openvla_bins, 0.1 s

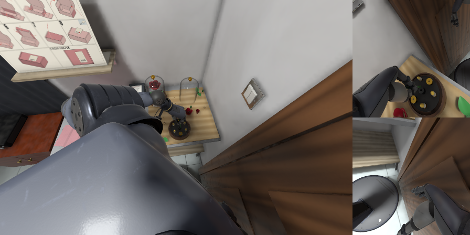R 183 474 570, -34 68 65, 60 -38 71, 96, tips 15 -12 123, 21 106 124, 4 106 125, -13 107 122, -28 104 102. L 14 29 706, 0 50 87, -99 -11 6, 0, tips 14 -45 123, 24 -49 125, 6 -53 125, -10 -42 58, -22 -41 52. Base. Head 51 60. Camera 1538, 0 -50 -87

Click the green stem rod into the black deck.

128 128 128 128 128 128 255 128 128 128 128 128 128 128 128 128 128 128 128 128 128 128 127 127 129 128 128 128 0 128 128 128 128 128 128 128 128 128 128 128 128 128 128 128 128 128 128 128 128
